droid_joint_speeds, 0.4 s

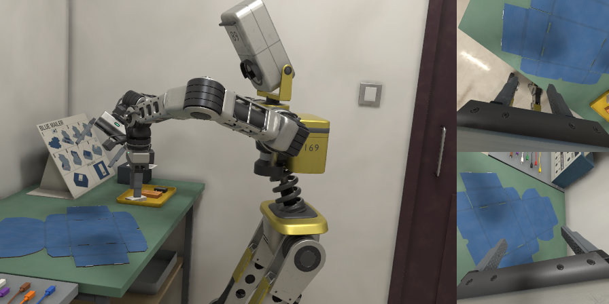R joints 87 41 -80 100 72 -59 -34, 567 -91 1039, 54 40 -74, 82 -3 58, 110. L joints 114 29 -117 101 110 -68 72, 443 98 977, 2 -7 -100, 15 -99 8, 60. Torso joints 410. Base. Camera 457 1539 1376, -18 -96 -19, -98 17 7

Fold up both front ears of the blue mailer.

[0.09, 0.00, -0.18, -0.13, 0.42, -0.64, 1.14, 0.00, -0.01, 0.00, -0.01, 0.00, -0.01, 0.01, 0.00, 0.46, 0.007, 0.000, 0.000, 0.000]
